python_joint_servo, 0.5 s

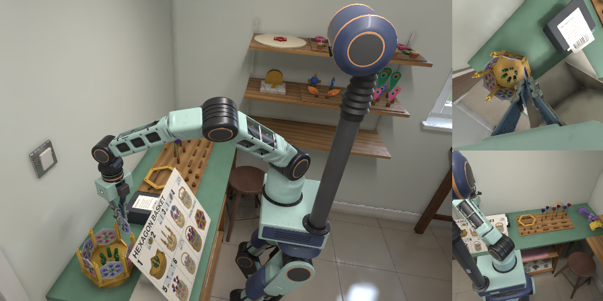R joints -45 48 -41 82 34 62 23, 570 194 200, 0 0 -100, -42 -91 0, 4. Torso joints 382. Base. Camera 144 843 970, 10 -83 -55, -99 -16 6
arm.servo_j([-0.786, 0.838, -0.713, 1.437, 0.586, 1.087, 0.396])
arm.gripper.move(0.004)
torso.move(0.382)
base.move(0.000, 0.000, 0.000)

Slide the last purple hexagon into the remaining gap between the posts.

arm.servo_j([-0.782, 0.848, -0.704, 1.446, 0.592, 1.066, 0.392])
arm.gripper.move(0.000)
